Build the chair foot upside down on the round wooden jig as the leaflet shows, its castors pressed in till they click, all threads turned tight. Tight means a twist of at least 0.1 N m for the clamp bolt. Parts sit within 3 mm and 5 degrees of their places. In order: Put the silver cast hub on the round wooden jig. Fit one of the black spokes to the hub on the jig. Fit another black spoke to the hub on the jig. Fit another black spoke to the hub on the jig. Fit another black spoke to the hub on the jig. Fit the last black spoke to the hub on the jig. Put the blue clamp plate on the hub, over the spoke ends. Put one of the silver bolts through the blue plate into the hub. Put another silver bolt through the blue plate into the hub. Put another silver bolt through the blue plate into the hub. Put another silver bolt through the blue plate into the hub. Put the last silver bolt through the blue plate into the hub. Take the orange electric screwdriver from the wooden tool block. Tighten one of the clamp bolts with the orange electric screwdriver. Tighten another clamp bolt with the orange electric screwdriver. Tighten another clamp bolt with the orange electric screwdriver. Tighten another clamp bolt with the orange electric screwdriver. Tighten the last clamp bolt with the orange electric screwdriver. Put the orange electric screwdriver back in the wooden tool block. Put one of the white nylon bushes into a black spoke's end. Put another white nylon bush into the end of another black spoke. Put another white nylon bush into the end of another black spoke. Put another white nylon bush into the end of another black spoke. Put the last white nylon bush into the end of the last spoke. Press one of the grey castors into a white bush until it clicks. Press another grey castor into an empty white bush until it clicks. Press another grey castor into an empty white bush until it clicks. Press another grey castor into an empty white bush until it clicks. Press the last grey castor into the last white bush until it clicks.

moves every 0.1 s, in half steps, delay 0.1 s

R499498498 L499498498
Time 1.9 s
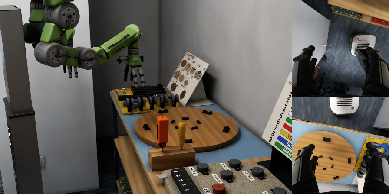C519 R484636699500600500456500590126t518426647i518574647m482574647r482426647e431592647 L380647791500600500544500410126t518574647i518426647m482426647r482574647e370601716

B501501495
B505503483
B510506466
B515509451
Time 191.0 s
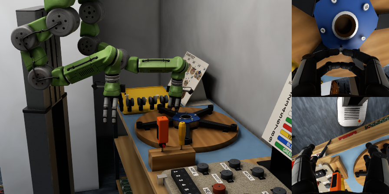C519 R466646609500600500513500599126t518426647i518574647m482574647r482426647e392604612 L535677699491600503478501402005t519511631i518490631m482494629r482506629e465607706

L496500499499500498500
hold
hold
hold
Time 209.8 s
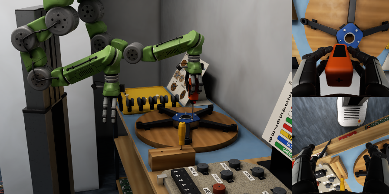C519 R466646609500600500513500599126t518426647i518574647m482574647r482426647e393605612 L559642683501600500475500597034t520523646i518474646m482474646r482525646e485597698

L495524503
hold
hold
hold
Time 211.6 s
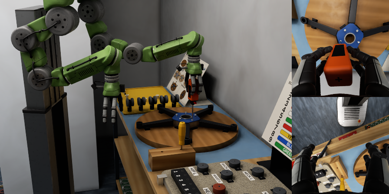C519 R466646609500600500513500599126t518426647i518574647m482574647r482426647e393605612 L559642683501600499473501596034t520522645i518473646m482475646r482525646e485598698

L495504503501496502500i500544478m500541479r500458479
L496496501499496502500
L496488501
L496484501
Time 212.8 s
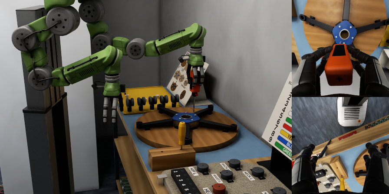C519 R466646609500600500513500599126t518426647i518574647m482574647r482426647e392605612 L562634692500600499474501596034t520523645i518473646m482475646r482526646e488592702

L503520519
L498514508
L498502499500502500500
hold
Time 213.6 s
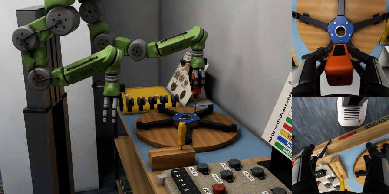C519 R466646609500600500513500599126t518426647i518574647m482574647r482426647e392605612 L564639697500600499477501597034t520523645i518473646m482475646r482526646e489594704

L500504500
L498506499
L496506499
L496508499
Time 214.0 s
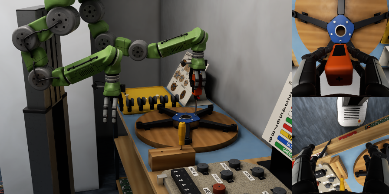C519 R466646609500600500513500599126t518426647i518574647m482574647r482426647e392605612 L565640697500600499477501597034t520523645i518473646m482475646r482526646e489595704

L496514499
L498520501
L498524501
hold
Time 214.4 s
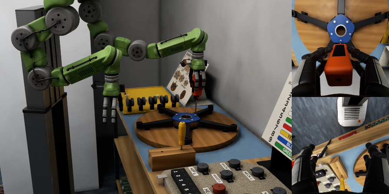C519 R466646609500600500513500599126t518426647i518574647m482574647r482426647e392605612 L565641697501600499477501597034t520523645i518473646m482475646r482526646e490595704

L496524501
hold
hold
L496524501
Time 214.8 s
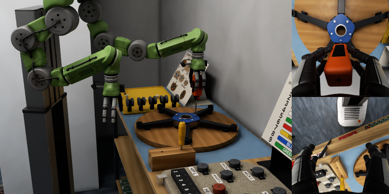C519 R466646609500600500513500599126t518426647i518574647m482574647r482426647e393605612 L565641697501600499477501597034t520523645i518473646m482475646r482525646e490595704

hold
L496524501
hold
L495524503500500500500
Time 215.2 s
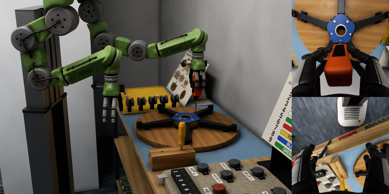C519 R466646609500600500513500599126t518426647i518574647m482574647r482426647e393605612 L565641697501600500477501597034t520523645i518473646m482475646r482525646e490595704

hold
L496524501
L496524501
L496524501
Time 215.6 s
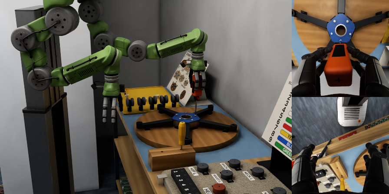C519 R466646609500600500513500599126t518426647i518574647m482574647r482426647e393605612 L565641697502600500477501597034t520523645i518473646m482475646r482525646e489596704

hold
L496524501
hold
L495524503
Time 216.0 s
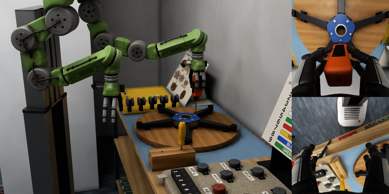C519 R466646609500600500513500599126t518426647i518574647m482574647r482426647e393605612 L565642697502600500477501597034t520523645i518473646m482475646r482525646e489596704

hold
L496524501
L496524501
hold
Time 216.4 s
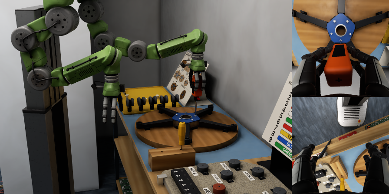C519 R466646609500600500513500599126t518426647i518574647m482574647r482426647e393605612 L565642697502600500477501597034t520523645i518473646m482475646r482525646e489596704

L498524501
L498524501
L495524503
hold
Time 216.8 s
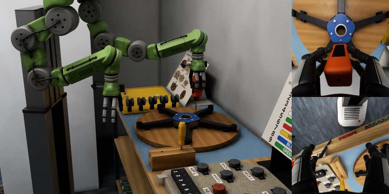C519 R466646609500600500513500599126t518426647i518574647m482574647r482426647e393605612 L565642697501600500477501597034t520523645i518473646m482475646r482525646e489596704

L496524501
hold
hold
hold
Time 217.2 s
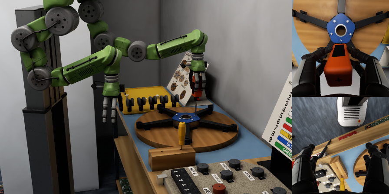C519 R466646609500600500513500599126t518426647i518574647m482574647r482426647e393605612 L565642697501600500476501597034t520522645i518473646m482475646r482525646e489596704

hold
hold
L497518503499498502500
L497514503499494502500
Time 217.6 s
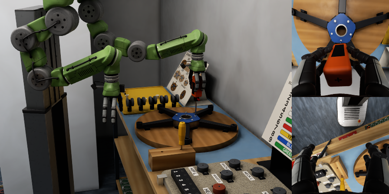C519 R466646609500600500513500599126t518426647i518574647m482574647r482426647e392605612 L565642697502600500475501597033t520522645i518472646m482476646r482525646e489596704

L497510503499492502500
L495506503499492502500
L496498501
L496490501
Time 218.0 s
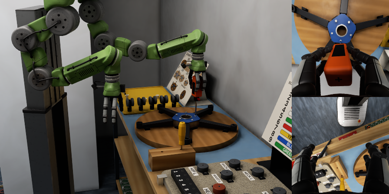C519 R466646609500600500513500599126t518426647i518574647m482574647r482426647e393605612 L565642697501600500469501595034t520522645i518472646m482475646r482525646e489595704

L496484501
L496478501
L488472505501502498500
L482464512501506498500
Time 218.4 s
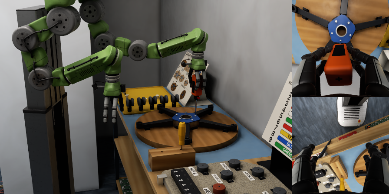C519 R466646609500600500513500599126t518426647i518574647m482574647r482426647e392605612 L565640697500600499468501595034t520522645i518473646m482475646r482525646e489594704

L469468523500510500500
L459476531500514500500
L456490534500516500500
L458502533500516500500
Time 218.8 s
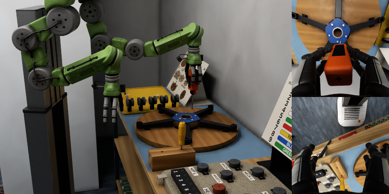C519 R466646609500600500513500599126t518426647i518574647m482574647r482426647e392605612 L559634702502600500475501597034t520522645i518473646m482475646r482525646e484594706

L467516524500512500500
L480524511
L491516504500502500500
hold
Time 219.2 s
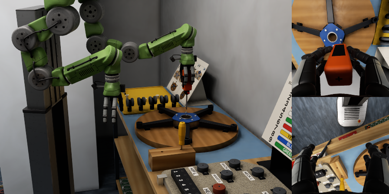C519 R466646609500600500513500599126t518426647i518574647m482574647r482426647e392605612 L552638707502600499483501599034t520522645i518473646m482475646r482525646e478599708

L498498501
hold
hold
L496500499
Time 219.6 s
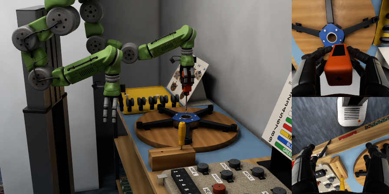C519 R466646609500600500513500599126t518426647i518574647m482574647r482426647e392605612 L552638707502600499484501599034t520522645i518473646m482475646r482525646e478599708

L496504499
L496504499
L498504499
L498504499
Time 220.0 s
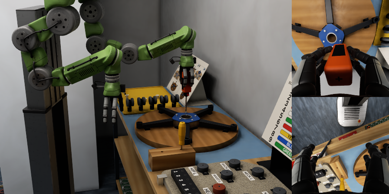C519 R466646609500600500513500599126t518426647i518574647m482574647r482426647e392605612 L552640707502600499484501599034t520522645i518473646m482475646r482525646e477600708

L496506499
L496510499
L496512499
L496518499
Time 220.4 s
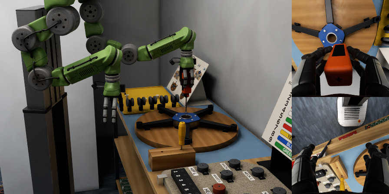C519 R466646609500600500513500599126t518426647i518574647m482574647r482426647e392605612 L552641707502600499484501599034t520522645i518473646m482475646r482525646e477601708

L498520501
L498522501
hold
hold
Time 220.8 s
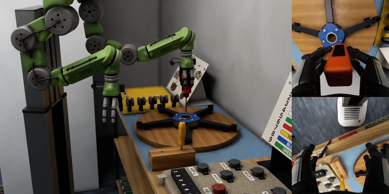C519 R466646609500600500513500599126t518426647i518574647m482574647r482426647e393605612 L552641707503600499484501599034t520522645i518472646m482475646r482525646e477601708

hold
hold
L496522501
hold
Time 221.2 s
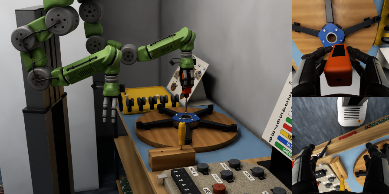C519 R466646609500600500513500599126t518426647i518574647m482574647r482426647e393605612 L552641707503600499484501599034t520522645i518472646m482475646r482525646e477601708

L496522501
hold
L498522501
hold
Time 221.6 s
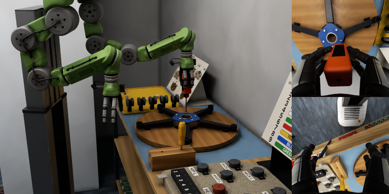C519 R466646609500600500513500599126t518426647i518574647m482574647r482426647e393605612 L552641707503600499484501599034t520522645i518472646m482475646r482525646e477601708

L496522501
L496522501
hold
L496522501
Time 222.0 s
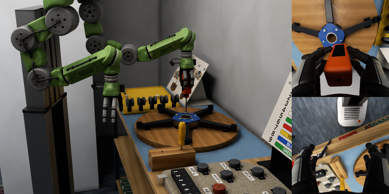C519 R466646609500600500513500599126t518426647i518574647m482574647r482426647e393605612 L552642707503600499484501599034t520522645i518472646m482475646r482525646e477601708

hold
L498522501
L498522501
L496522501
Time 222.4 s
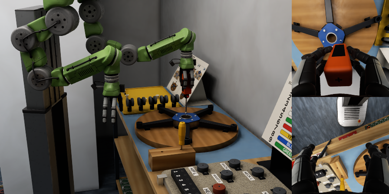C519 R466646609500600500513500599126t518426647i518574647m482574647r482426647e393605612 L552642707503600499484501599034t520522645i518472646m482475646r482525646e477602708

L496522501
hold
L498522501
hold
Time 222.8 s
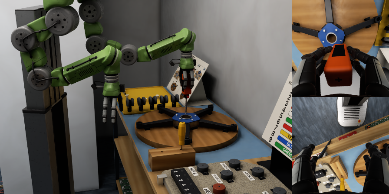C519 R466646609500600500513500599126t518426647i518574647m482574647r482426647e393605612 L552642707503600499484501599034t520522645i518472646m482475646r482525646e477602708

L496522501
L496522501
hold
hold
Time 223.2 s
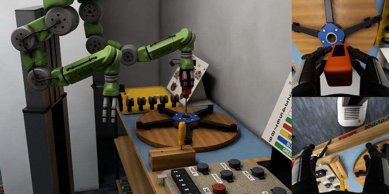C519 R466646609500600500513500599126t518426647i518574647m482574647r482426647e393605612 L552642707503600499484501599034t520522645i518472646m482475646r482525646e477602708

hold
hold
hold
hold
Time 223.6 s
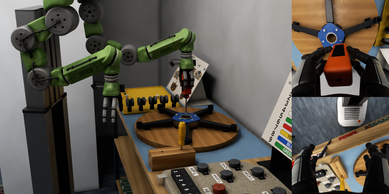C519 R466646609500600500513500599126t518426647i518574647m482574647r482426647e393605612 L552642707503600499482501598033t520522645i518472646m482476646r482525646e477602708

hold
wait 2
L496516501499500502500
L496512501499494502500
L498508501499492502500
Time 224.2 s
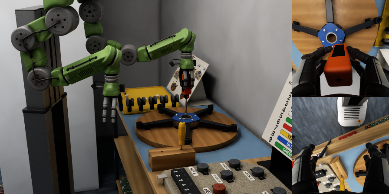C519 R466646609500600500513500599126t518426647i518574647m482574647r482426647e393605612 L552642707503600499481501598034t520522645i518472646m482476646r482525646e477602708

L498504501499492502500
L496496501499494502500
L496488499
L498484499
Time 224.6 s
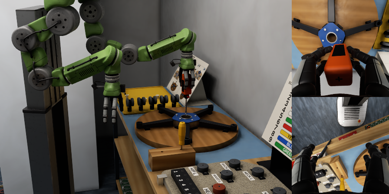C519 R466646609500600500513500599126t518426647i518574647m482574647r482426647e393605612 L552642707501600499475501597034t520522645i518473646m482475646r482525646e477601708

L496480499
L489474495501502498500
L480466489501504498500
L468468479500508500500
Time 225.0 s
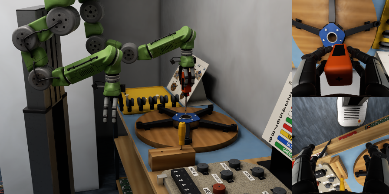C519 R466646609500600500513501599126t518426647i518574647m482574647r482426647e392605612 L552639706502600499475501597034t520522645i518473646m482475646r482525646e476599708

L459476475499510502500
L456490472499512502500
L457502474499512502500
L468516479499508502500
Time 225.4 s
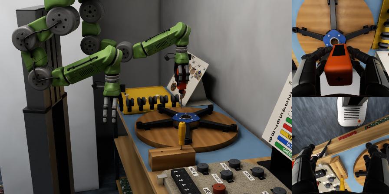C519 R466646609500600500513500599126t518426647i518574647m482574647r482426647e392605612 L544634702502600499482501598034t520522645i518473646m482475646r482525646e470597707

L480522489500504500500
L491518496
hold
hold
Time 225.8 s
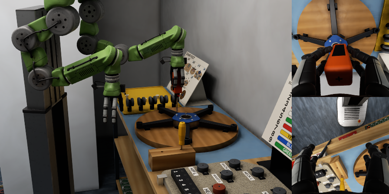C519 R466646609500600500513500599126t518426647i518574647m482574647r482426647e393605612 L539638699502600499486501599034t520522645i518473646m482475646r482525646e466601706

L496496499
hold
L496500499
L497504497
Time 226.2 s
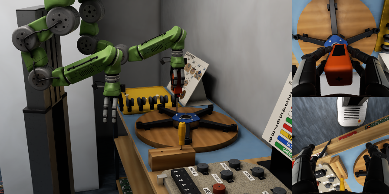C519 R466646609500600500513500599126t518426647i518574647m482574647r482426647e392605612 L539638699502600499486501599034t520522645i518473646m482475646r482525646e466601706

L497504497
L498504499e498496501
L498506499e499496502
L498506501e499502502
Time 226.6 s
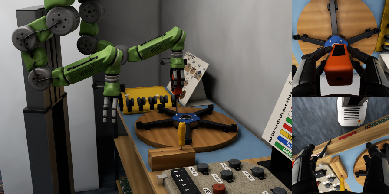C519 R466646609500600500513501599126t518426647i518574647m482574647r482426647e392605612 L539640698502600499486501599034t520522645i518473646m482475646r482525646e465601706

L496510501e498506501
L496514499
L496518499
L496522501
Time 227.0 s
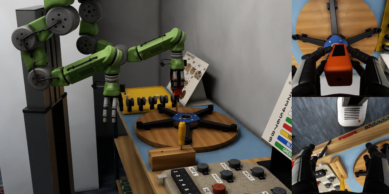C519 R466646609500600500513500599126t518426647i518574647m482574647r482426647e392605612 L539641699502600499486501599034t520522645i518473646m482475646r482525646e465601706

L498522501
hold
L498524501
hold
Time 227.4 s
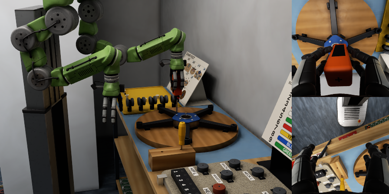C519 R466646609500600500513500599126t518426647i518574647m482574647r482426647e392605612 L539641698503600499486501599034t520522645i518473646m482475646r482525646e465602706

hold
hold
hold
L498524501
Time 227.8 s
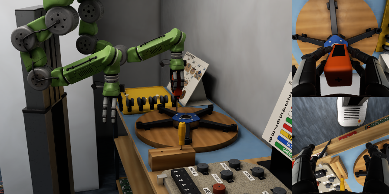C519 R466646609500600500513500599126t518426647i518574647m482574647r482426647e392605612 L539641699503600499486501599034t520522645i518473646m482475646r482525646e465602706

hold
hold
hold
hold
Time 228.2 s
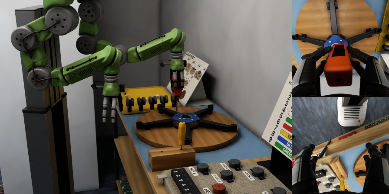C519 R466646609500600500513500599126t518426647i518574647m482574647r482426647e392605612 L539641699503600499486501599034t520522645i518473646m482475646r482525646e465602706

L498524499
hold
hold
hold
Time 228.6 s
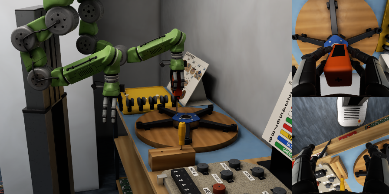C519 R466646609500600500513500599126t518426647i518574647m482574647r482426647e392605612 L539642698503600499486501599034t520522645i518473646m482475646r482525646e465602706

L498524501
hold
hold
hold
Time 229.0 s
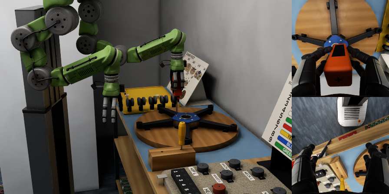C519 R466646609500600500513500599126t518426647i518574647m482574647r482426647e392605612 L539642698503600499486501599034t520522645i518473646m482475646r482525646e465602706

L496524501
hold
hold
L498524501
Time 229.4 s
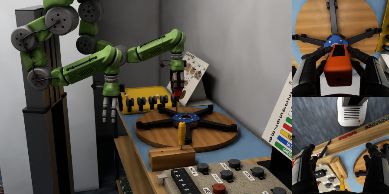C519 R466646609500600500513500599126t518426647i518574647m482574647r482426647e392605612 L539642698503600499486501599034t520522645i518473646m482475646r482525646e465602706

hold
hold
hold
hold
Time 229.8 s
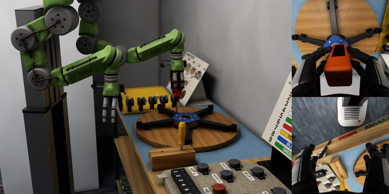C519 R466646609500600500513500599126t518426647i518574647m482574647r482426647e392605612 L539642698503600499486501599034t520522645i518473646m482476646r482525646e465602706

hold
hold
hold
hold
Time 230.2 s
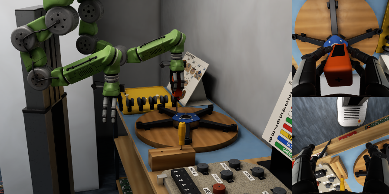C519 R466645609500600500513500599126t518426647i518574647m482574647r482426647e392605612 L539642699503600499484501599033t520522645i518472646m482476646r482525646e465602706

hold
hold
L498516501499502502500
L498512501499498502500
L498508501499494502500
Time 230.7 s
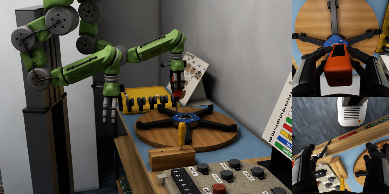C519 R466646609500600500513500599126t518426647i518574647m482574647r482426647e392605612 L539642699502600499482502598034t520522645i518473646m482476646r482525646e465602706

L496504499499494502500
L496496499499496502500
L498488501
L498484501
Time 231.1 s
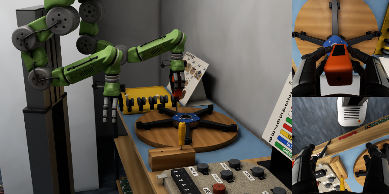C519 R466646609500600500513500599126t518426647i518574647m482574647r482426647e392605612 L539642699501600499478501598034t520522645i518473646m482476646r482525646e465601706

L497480497
L498472491498502499500
L503464482498504499500
L509468467500506500500
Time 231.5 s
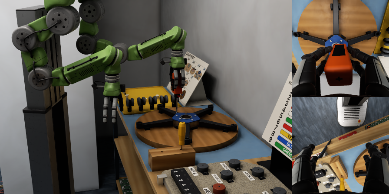C519 R466646609500600500513500599126t518426647i518574647m482574647r482426647e392605612 L539637697501600498479502598034t520522645i518473646m482476646r482525646e465599706

L512476454500506500500
L513490450500508500500
L510504453500508500500
Re500502500 L507516465e503492488
